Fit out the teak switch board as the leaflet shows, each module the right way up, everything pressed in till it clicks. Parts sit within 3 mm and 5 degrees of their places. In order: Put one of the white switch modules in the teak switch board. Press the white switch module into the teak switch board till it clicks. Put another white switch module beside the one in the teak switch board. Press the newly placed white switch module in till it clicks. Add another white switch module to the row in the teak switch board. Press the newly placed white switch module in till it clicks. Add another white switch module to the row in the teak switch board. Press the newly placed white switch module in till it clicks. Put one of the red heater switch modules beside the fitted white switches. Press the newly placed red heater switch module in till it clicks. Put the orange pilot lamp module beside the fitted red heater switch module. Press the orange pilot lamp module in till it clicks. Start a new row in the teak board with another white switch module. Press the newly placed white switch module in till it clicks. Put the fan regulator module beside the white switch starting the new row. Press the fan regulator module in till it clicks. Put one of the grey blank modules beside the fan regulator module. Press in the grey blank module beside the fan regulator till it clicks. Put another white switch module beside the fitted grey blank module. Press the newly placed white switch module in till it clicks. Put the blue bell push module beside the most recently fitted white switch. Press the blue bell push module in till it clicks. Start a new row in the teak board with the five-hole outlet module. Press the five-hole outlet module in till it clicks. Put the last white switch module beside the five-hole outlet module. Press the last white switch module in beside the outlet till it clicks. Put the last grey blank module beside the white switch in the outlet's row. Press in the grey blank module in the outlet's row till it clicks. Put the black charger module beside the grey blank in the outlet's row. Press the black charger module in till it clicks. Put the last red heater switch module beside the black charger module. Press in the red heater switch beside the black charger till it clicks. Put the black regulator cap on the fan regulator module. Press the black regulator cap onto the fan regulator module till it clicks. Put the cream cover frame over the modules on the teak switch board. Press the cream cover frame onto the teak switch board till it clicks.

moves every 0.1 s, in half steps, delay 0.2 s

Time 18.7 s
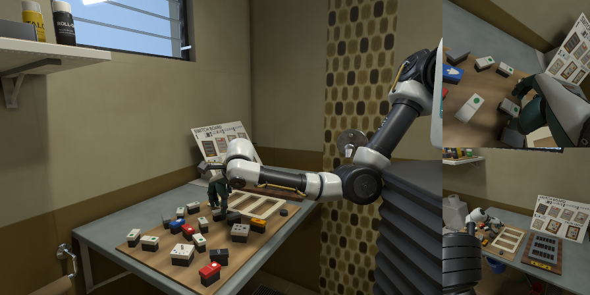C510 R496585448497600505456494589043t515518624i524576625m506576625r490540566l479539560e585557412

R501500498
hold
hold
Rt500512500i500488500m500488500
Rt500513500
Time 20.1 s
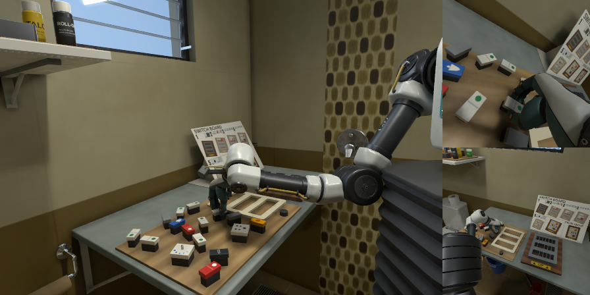C510 R496588448497600505456494589017t515531623i524564625m507564624r490540562l479539556e586557412

hold
Rr500501497l500500498
hold
Rl500501498
Rr499501499
R503484499
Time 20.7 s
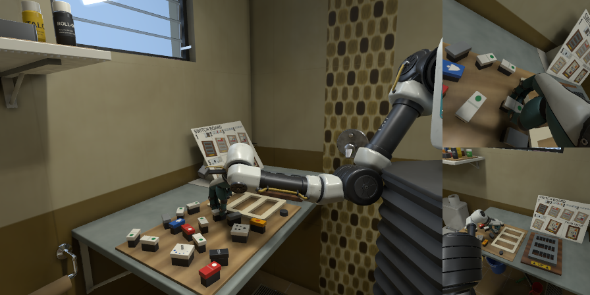C510 R496588448497600505456494589017t515531623i524563625m507564624r491541557l479541552e586557412

R503462499
R503434499r500501499l500500499
R502410501500498500500
R512416516500484500500
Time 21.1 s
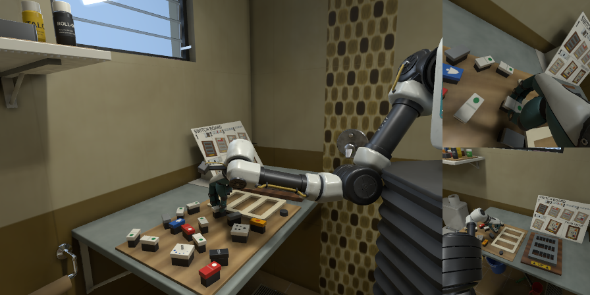C510 R496582449497600505456494589017t515531623i524563625m507564624r490542556l478541552e585556412

R526442544500464500500
R539476567501448498500
R544488577500438500500
R544494577500436500500
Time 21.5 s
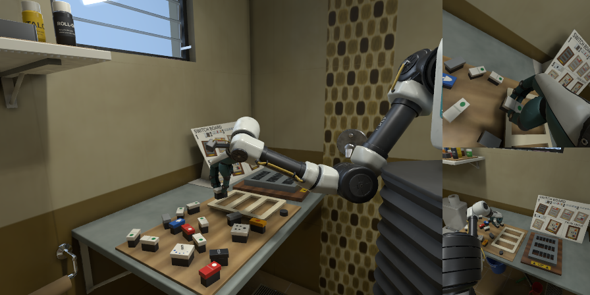C510 R499570454496600505442494581017t515531623i524563625m507564624r490542556l478541551e585557415

R544494577502436501500
R542496577500436500500
R543496575500436500500
R543496575499438502500
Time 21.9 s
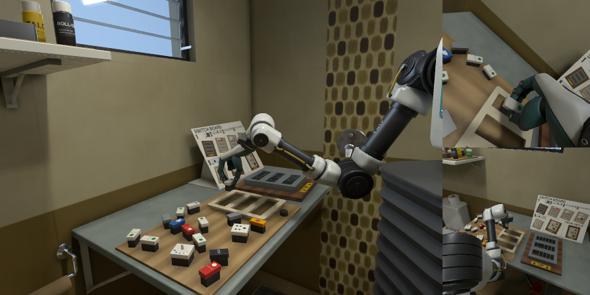C510 R507570470495600504413494549017t515531623i524563625m507564624r490542556l478541551e597562439

R542496570497442501500
R540496570498442499500
R540496572498440499500
R541496574498440499500
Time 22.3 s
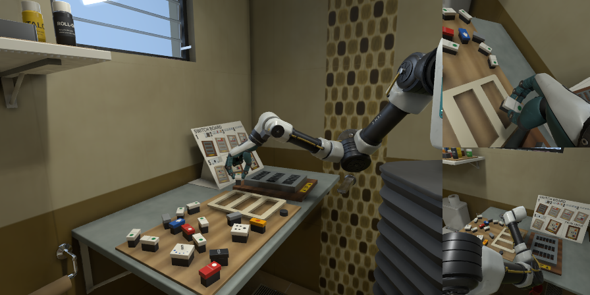C510 R516570487494600501400494503017t515531623i524563625m507564624r490542556l478541551e619547482

R540496576497442501500
R540494578497442501500
R539494582497442501500
R539494582498440499500
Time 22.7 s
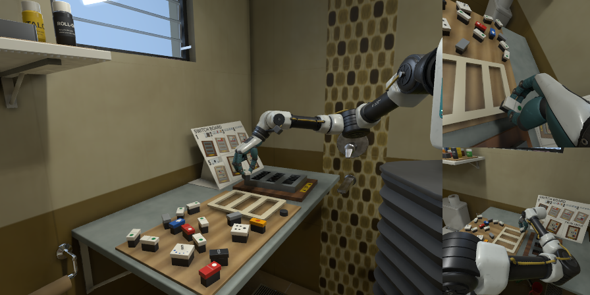C510 R523570500495600499406495466017t515531623i524563625m507564624r490542556l478541551e627527497

R539496576500438500500
R539496569500440500500
R535498555500450500500t503518494r500501500
R527498540498460499500
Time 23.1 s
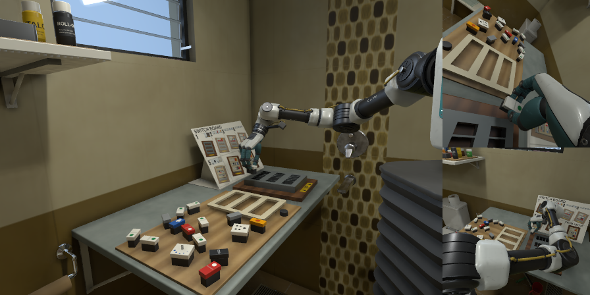C510 R532569518495600496431494428017t515531623i524563625m507564624r490542556l478541551e616523497

R519498521501476498500
R510498503501490498500
hold
R503498497501500498500
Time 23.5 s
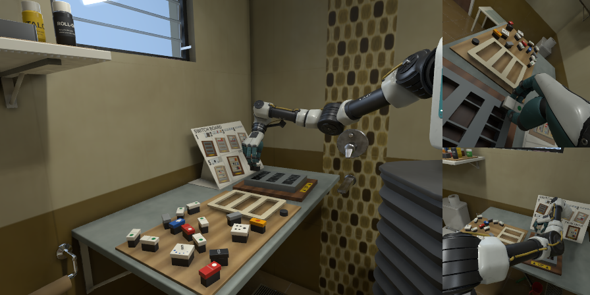C510 R535569524496600495445493416017t516531623i524563625m507564624r490543556l478541551e605522494

hold
hold
hold
hold
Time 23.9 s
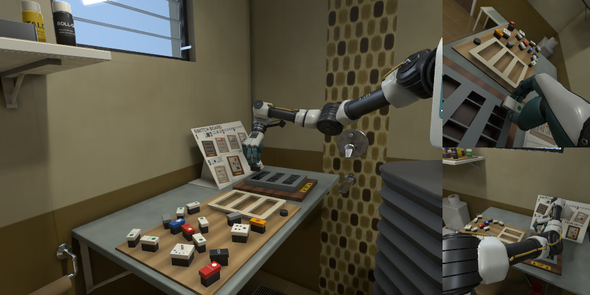C510 R535570524497600495446494416017t516531623i524563625m507564624r490543556l478541551e604522494

hold
R504496493
hold
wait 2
R501516498
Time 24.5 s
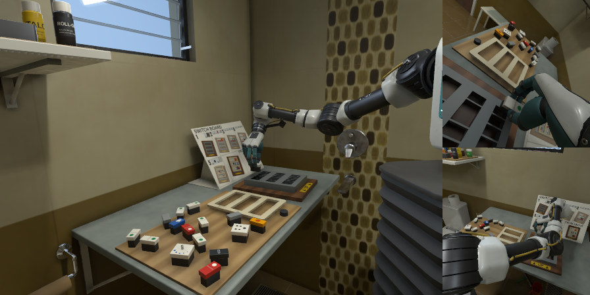C510 R535570524497600495446494416017t516531623i524563625m507564624r490543556l478541551e605522494

R501534498499500497500
R499540496m499493498
R502528494
R504514495
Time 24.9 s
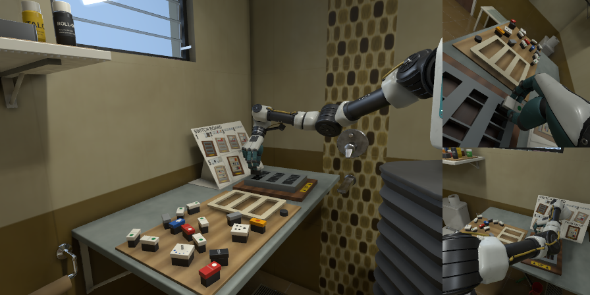C510 R535575524498600494446494416017t516531623i524563625m507564624r490543556l478541551e602523493

hold
hold
hold
R503496497
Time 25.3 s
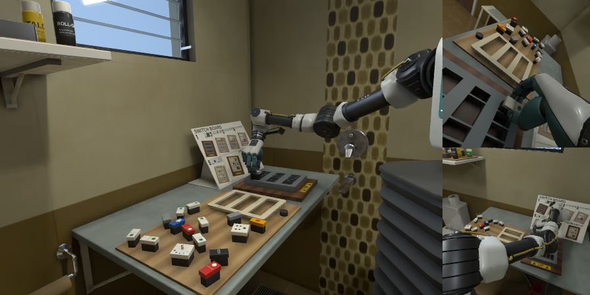C510 R535578524498600494446494416017t516531623i524564625m506564625r490543556l478541551e600524491

R503498497
R503502497
R503508497
R503514497
R504516495
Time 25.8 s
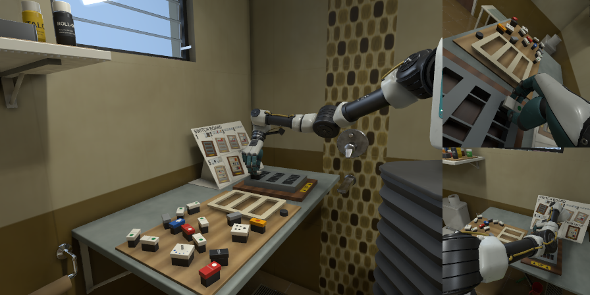C510 R535579524498600494446494416017t516531623i524564625m506564625r490543556l478541551e599524491

R504510495
hold
hold
hold
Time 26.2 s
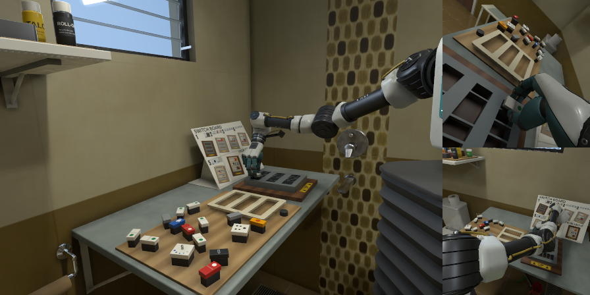C510 R535582524498600494446494416017t516531623i524564625m506564625r490543556l478541551e598524490

Rt501517494
Rt500509498i499495499m500496499
Rt501500500i500499500m500499500
Rt500498500i500502500m500502500
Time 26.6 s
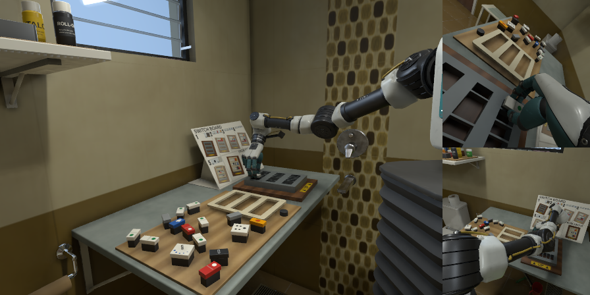C510 R535582524498600494446494416017t516531623i524564625m506564625r490543556l478541551e597524490

Rt500496500i500504500m500504500
Rt500494500i500507500m500507500r500499502l500499501
Rt500494500r500500504l501497503
Rr500499504l501498505
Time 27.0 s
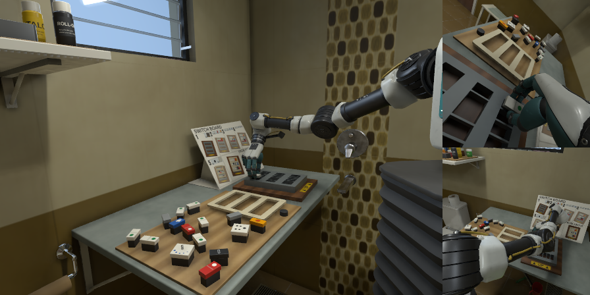C510 R535582524498600494446494416025t516527624i524567625m506567625r490543556l478541551e597524490

Rr500497504
Rt500499500r500498504l500500502
Rt500499501r500499505l500500502
R503484497
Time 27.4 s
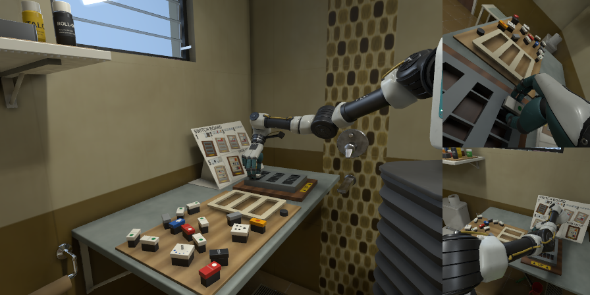C510 R535582524498600494446494416034t515522624i524572625m506572625r490540561l479539556e598524490

R504466495l501500502
R510460503504500499500
R520470515507500498500l500500502
R524486523507500498500
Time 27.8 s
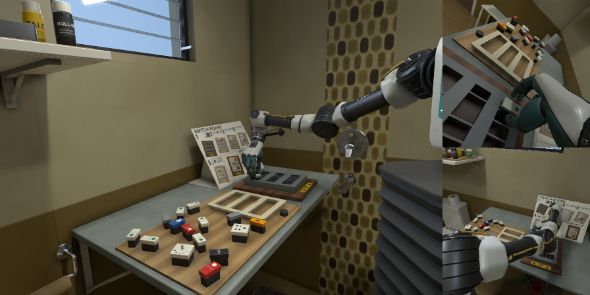C510 R535578525499600495446495416035t515522624i524572625m506572625r490540566l479539558e600524491

R520498517507500498500
R512506508
R506512500
R503516497
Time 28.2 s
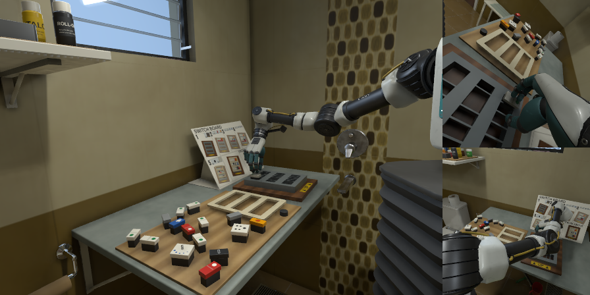C510 R538577529500600499446499416035t515522625i524572625m506572625r490540566l478539559e601523492

R502518494
R502522494
R503530497i499501501
R503532497m500502502
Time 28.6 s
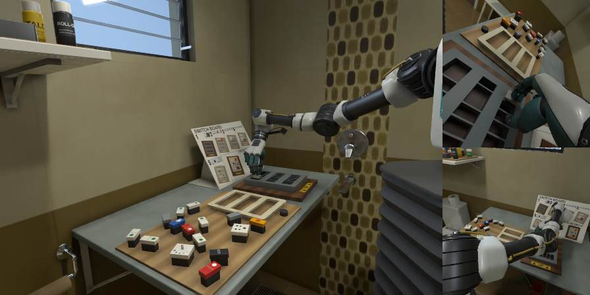C510 R539579529499600499446499416034t515522625i524571624m506571624r490540566l478539559e600523492

R503530497i499502502
R503532497m501503502
Ri500504502
hold
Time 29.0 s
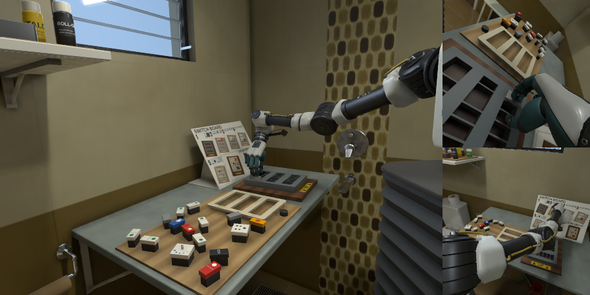C510 R539581529498600498446497416033t515521625i524570624m506570625r490540566l478539559e597522491

Rm501504502
Ri500505502
R501528498m500505502
R501510498
R499486496i500505502
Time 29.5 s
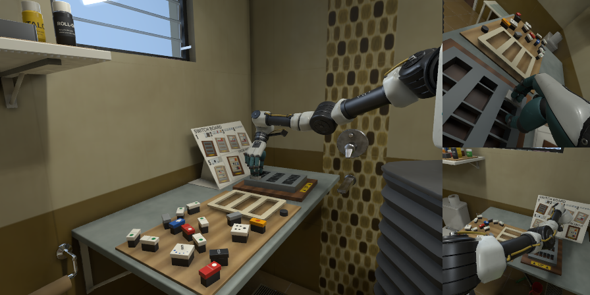C510 R539581529498600498446497416034t515521625i524571625m506571625r490540566l478539559e596521490

R495454490505502497500
R486426479504506499500i500502500
R466434455503514499500i500498499m500498499
R442462431500522500500i500497499m500497499
